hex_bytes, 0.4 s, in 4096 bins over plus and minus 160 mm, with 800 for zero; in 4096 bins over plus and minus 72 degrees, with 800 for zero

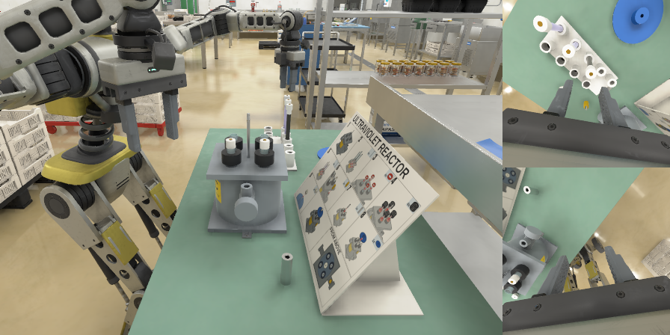R -152 192 481, 0 100 0, -67 0 -74, 58. L 129 266 1150, 0 100 -1, 52 0 -86, 42. Base. Camera 523, 0 45 89, 100 -1 0

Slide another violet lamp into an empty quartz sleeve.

80080080080080080078F9C4629A217FC80078B9D3800800800
